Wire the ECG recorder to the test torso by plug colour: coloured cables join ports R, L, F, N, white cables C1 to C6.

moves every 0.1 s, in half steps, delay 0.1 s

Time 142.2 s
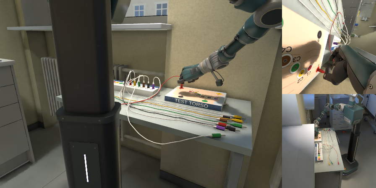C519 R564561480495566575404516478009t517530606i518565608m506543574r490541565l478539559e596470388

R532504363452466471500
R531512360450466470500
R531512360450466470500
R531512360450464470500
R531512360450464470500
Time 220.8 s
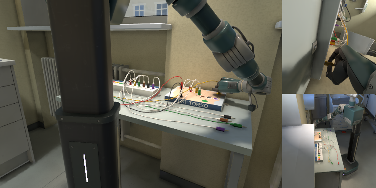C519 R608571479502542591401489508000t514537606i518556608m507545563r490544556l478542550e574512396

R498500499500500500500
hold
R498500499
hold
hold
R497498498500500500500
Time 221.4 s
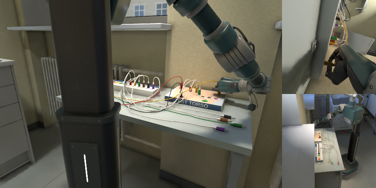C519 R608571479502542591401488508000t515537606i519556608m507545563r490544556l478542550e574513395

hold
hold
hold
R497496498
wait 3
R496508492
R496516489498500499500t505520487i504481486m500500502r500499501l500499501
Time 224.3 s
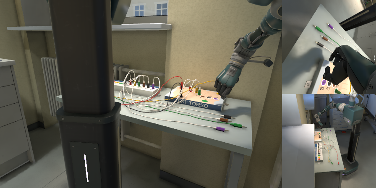C519 R594565434506595530443528423010t518529607i518565608m506544574r490540566l478539559e595469374

R461516430453452456500
R463522436458456460500
R465532443464462465500
R471538453472470471500
R477540465480480480500
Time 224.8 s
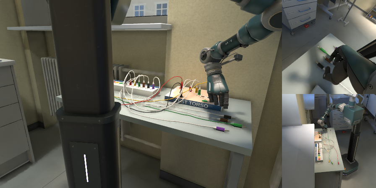C519 R587571417534594502483508402010t518529607i518565608m506544574r490540566l478539559e591486376

R483538477487488487500
R489528484492494494500
R493520490495496496500
hold
hold
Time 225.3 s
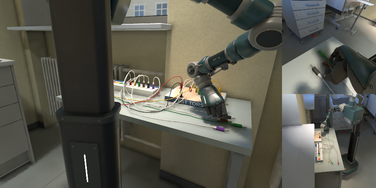C519 R584578412542591497492500400010t518529607i518565608m506544574r490540566l478539559e587494377

hold
R500508500500496500500
R501516498500492500500
R500520497500492500500
R500518497
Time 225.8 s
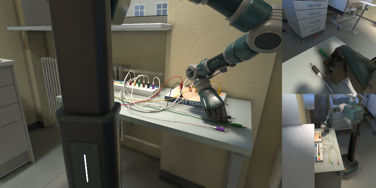C519 R585580412542591498496500400010t518529607i518565608m506544574r490540566l478539559e587495377

R498516499
R498512499
R497506500502498501500
hold
Rt499500500
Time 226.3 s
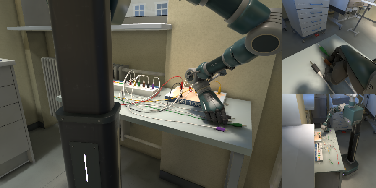C519 R585583412542591499497500400010t518530607i518565608m506544574r490540566l478539559e586496377

Ri500499500
hold
Rt499504500i500495500
hold
Rt500504500i501495500
Ri501495500
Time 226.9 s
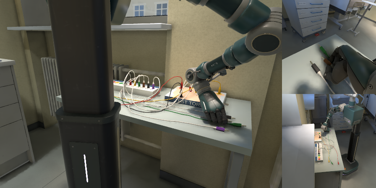C519 R585583412542591499497500400005t518533606i518561608m506544574r490540566l478539559e586496377

Rt500501498i500496498
Rt501509495i502490494m500500497r500500498l501500498
Rt502517491i503484490r500500497
Ri503485492m500500497r500500497l501501497
Rm500500497r500500497
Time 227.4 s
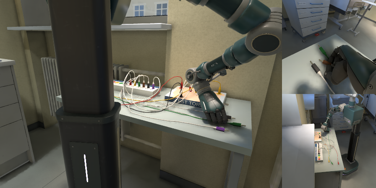C519 R585583412542591499497500400001t518535605i519558606m506544571r490540563l479539557e586496377

Rt502516492i502485492m500500497r500500497l501500498
Rt502517491i503484491m500500497r500500497l500500498
Rt502517490i503483490m500500497r500500497l500500498
hold
Rt503518490m500500497r500501498l500501498
hold
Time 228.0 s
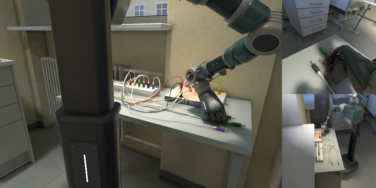C519 R585583412542591499497500400000t517535606i519558607m506544566r490540559l479540554e586496377

hold
R498500499t503518489m500501498r500501498l500501498
R498494499
R496484502502502501500
R495470506504506505500t503516491i503484491r499502499
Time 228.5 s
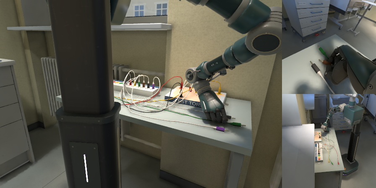C519 R585583412542591499497500400000t517536606i519557607m506545563r490542556l478541551e586496377

R493462512506516512500t502512493i502488493m500501499
R497456520511526521500t501508496i501492495l500501499
R498456529519538532500
R501458536524548541500t501509496i502491495
R500462540526554548500m500500501l500499501
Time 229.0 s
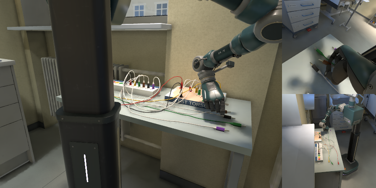C519 R583573417525597502476508403001t517536606i518557608m506546562r490543555l478543550e592482376

R500464543528558552500t501511494i502489493e518430489
R500466543528558552500t502513493i503487492e511446483
R502468544531558551500t502515492i503486491l501500500e499482469
R501470548534558548500t503517490i504484489e485522451
R498474552539556545500t503518489i504482488
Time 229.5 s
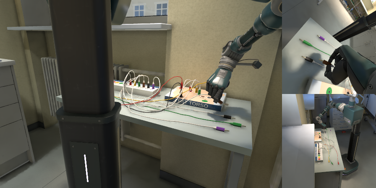C519 R582565429488597523430508429001t517536606i518557608m506546563r490543556l478542551e594473369

R498478559545552540500
R498484569553548533500
R497490580558546526500
R496494588561546522500
R494500586559544518500
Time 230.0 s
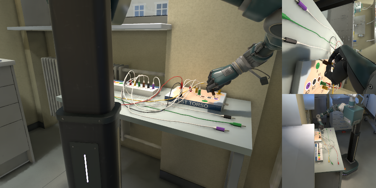C519 R582559448481571568405504469001t517536606i519557608m506546563r490543556l478542551e582493357

R494508581552538514500
R493514568542530512500
R494516554530522507500
R495516536518514503500t502517490i503484489
R496512522509508502500t502512493i503488492m500500499
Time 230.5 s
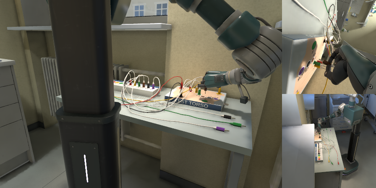C519 R583561466497540592400500497001t517536606i519557608m506546563r490543556l478542551e569511359

R497508510504504501500t501508496i501491495
hold
hold
hold
hold
hold
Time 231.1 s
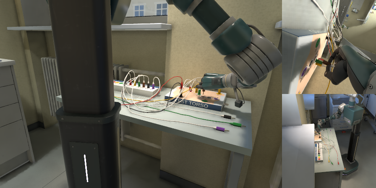C519 R583562468500538593400499500001t517536606i518557608m506546562r490543556l478542551e568513360

hold
R498498499
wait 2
R496504499508500496500
R494510498514500495500
R494514498514500495500
R496512499510500497500
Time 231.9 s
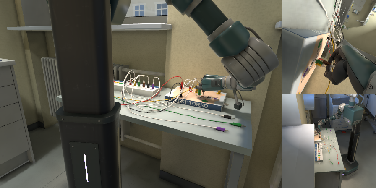C519 R582564468500531595400502500001t517536606i518557608m506546562r490543556l478542551e566515361

R497512500
R498512499
R500510497
R498506496
hold
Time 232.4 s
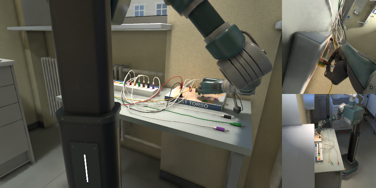C519 R582566467500529596400502500001t517536606i518557608m506546562r490543556l478542551e565517362

R497502498
hold
hold
R498500499t502510495i502489493m500500501
Rt502512494i503488492
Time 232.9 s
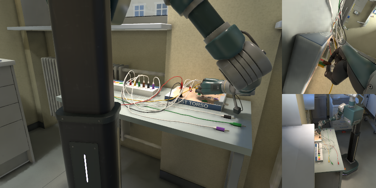C519 R582567467500529596400503500001t517536606i518557608m506546562r490543556l478542551e564517362

Rt502514492i503486490
Rt503516491i504484489
Rt503517490i504483488
hold
hold
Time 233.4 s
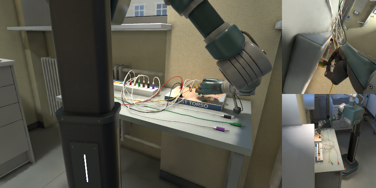C519 R582567467500529596400503500001t517536606i518557608m506546563r490543556l478542551e564517362

Rt503518489i504482487
Rt503519489
R498502499t504523484i505478482
R498504499
R498508499499500502500t504523484i505477481
R498510499496500502500
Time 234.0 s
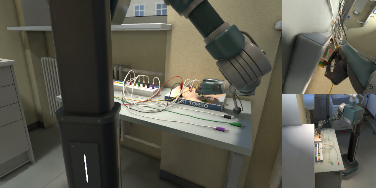C519 R582567467500529596400502500000t517536606i519558608m506546563r490543556l478542551e564517362

R500514497
R500514497
R499520494
R498524493
R498526493
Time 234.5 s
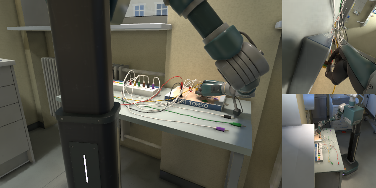C519 R582570467500530595400502500000t516536606i518558609m506546563r490543556l478542551e564518364

R499522494
R498522493
R498522493
hold
hold
R499500502500500500500
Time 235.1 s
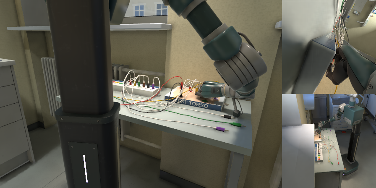C519 R583570467500530595400501499000t514537605i518558609m506546563r490543556l478542551e564518365

hold
hold
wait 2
R497498500500500500500
hold
hold
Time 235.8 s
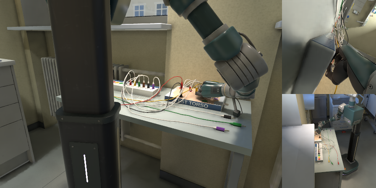C519 R583570467500530595400500499000t515537606i519558609m506546563r490543556l478542551e564518364

hold
R498510496t503515491i503484490
R499518492498502499500t500503499i500497499
Rt500499500i500501500
R498512496t501498500i500501500
R500496500501500498500t501498499i500502499
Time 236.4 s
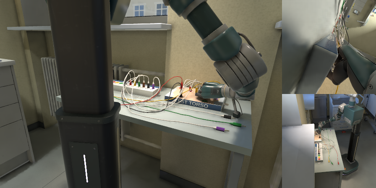C519 R583572467500531595400501500002t514536606i518559609m506546563r490543556l478542551e564519364

R498490499t500497500i500502500
R498488496t501495500i500507499m500499503r500498502l500499502
R497488490t502496501i500505499m500498507r500499504l500499503
R499484479498498499500m500498507r500498507l501497504
R498480466495496496500i499500500m500499507l501499505
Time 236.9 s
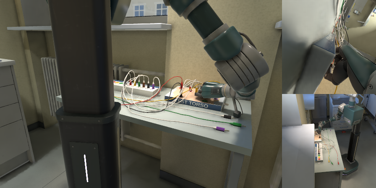C519 R583570465501530595400501500009t516530606i518565608m506544568r490542559l478541553e564517361

R499468452486492492500t501499500r500500503
R502458441477488485500m500500503r500500502l501500503
R506454439464482478500r500500502l500500502
R506460442453476472500l500500502
R509474449444472468500r500500501
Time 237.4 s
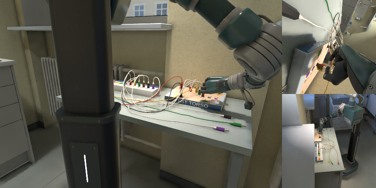C519 R583563454497545589401510491010t517530606i517565608m506543574r490541564l479539558e571505351

R510490454438470465500r500499501e579388532
R511504456437468464500
R512508458435468463500
R509512459438470465500e551428584
R507510465443472466500e543430598
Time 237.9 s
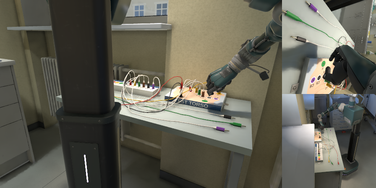C519 R586563440498587549416525453010t517529606i517565608m506543574r490540566l478539559e592473364

R506510469453476472500e531444591
R505504476464482478500e518466569
R503504480472488484500e503512532
R501504483475488486500
R499506482476488489500
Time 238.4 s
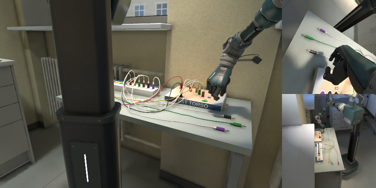C519 R588565433512598518430521432010t517529606i517565608m506543574r490540566l478539559e596469377

R500508480471486485500
R502518474461480478500
R501528468455476473500
R503536467459478474500
R504538468469484479500
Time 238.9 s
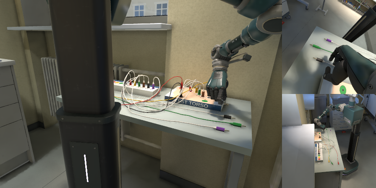C519 R590570425527596491444508417010t517529606i517565608m506543574r490540566l478539559e591488382

R503540472480490487500
R503534480488494493500
R501524486494496495500
R499514492497498498500
hold
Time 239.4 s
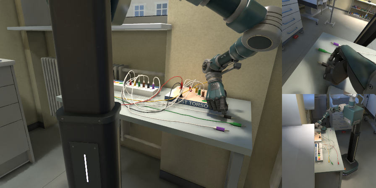C519 R592578420537591480451501413010t517529606i517565608m506543574r490540566l478539559e588495385

hold
R498500499
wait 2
R497504498
R497512498
R498518496
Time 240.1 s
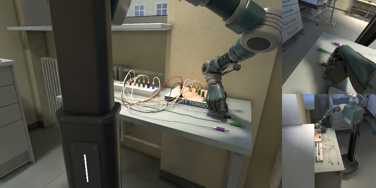C519 R592579419537591480451500413010t517529606i517565608m506543574r490540566l478539559e587496385

R498520499498502499500
R498516499
R498510499
R498504499
hold
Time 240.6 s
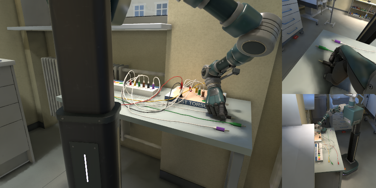C519 R592583419537590478450500413010t517529606i517565608m506543574r490540566l478539559e586499386

hold
Rt500504500i501495499
Ri501495500
Rt500504500i501495500
Ri500495500
Ri500495500
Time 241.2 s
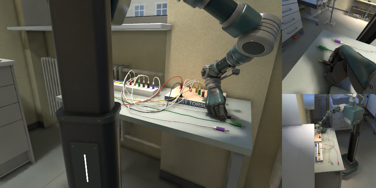C519 R592583419537590479450500413003t518533606i518560608m506543574r490540566l478539559e586499386

Rt500499500i500498499
Rt501507496i502492495m500500498r500500498l501500498
Rt502514492i503487491m500500497r500500497
Rm500500497l501500497
Rt501508496i501493496m500500497r500500497
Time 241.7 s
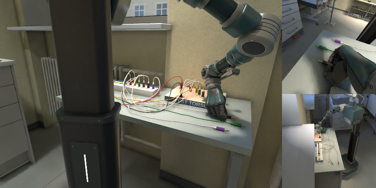C519 R592583419537590479450500413001t518534605i519557606m506543571r490540563l479539558e586499386

Rt500505497i501495498m500500497r500500497l501500498
Rm500500497l500500498
Rt500506496i501494497m500500497r500501497l500500498
Rt501508496i502492496m500500497l500501498
Rt501510495i502490495m500500497r500501497l500501498
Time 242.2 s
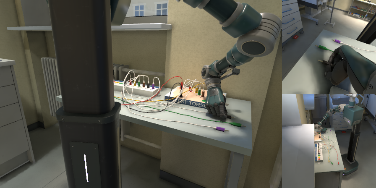C519 R592583419537590479450500413000t518535605i519557607m506543567r490540559l479540554e586499386

Rl500501498
R498498499t500506497i500493497m500501498r500501498l500501498
R497492498t501508496i501492496
R494484501502500501500t501508495m500501499r500501499l500501499
R494472505506504505500t500505497i501495497m500501499r500501499
